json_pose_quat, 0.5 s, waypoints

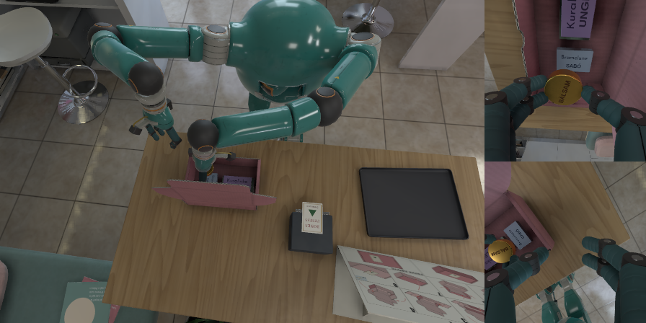R 440 -327 194, 15 -10 -98, -50 -86 1, 40, tips 0 -29 145, 12 28 147, -12 28 146. L 493 -212 123, -1 -16 -99, 100 2 -1, 38, tips 0 27 145, 12 -29 146, -12 -28 147. Base. Camera 754 -22 891, -36 -10 -93, -12 99 -5
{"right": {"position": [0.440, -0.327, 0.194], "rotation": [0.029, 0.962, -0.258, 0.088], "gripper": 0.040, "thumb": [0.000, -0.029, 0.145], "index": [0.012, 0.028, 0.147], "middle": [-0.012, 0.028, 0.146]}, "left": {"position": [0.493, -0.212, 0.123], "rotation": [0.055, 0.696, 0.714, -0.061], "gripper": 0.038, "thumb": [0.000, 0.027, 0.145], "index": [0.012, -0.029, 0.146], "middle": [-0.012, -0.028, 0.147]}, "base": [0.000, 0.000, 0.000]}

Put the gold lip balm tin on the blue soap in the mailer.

{"right": {"middle": [-0.012, 0.029, 0.147]}, "left": {"position": [0.503, -0.211, 0.083], "rotation": [0.041, 0.698, 0.714, -0.047], "gripper": 0.024, "thumb": [0.000, 0.019, 0.143], "index": [0.012, -0.022, 0.145], "middle": [-0.012, -0.021, 0.145]}, "base": [0.000, 0.001, 0.000]}
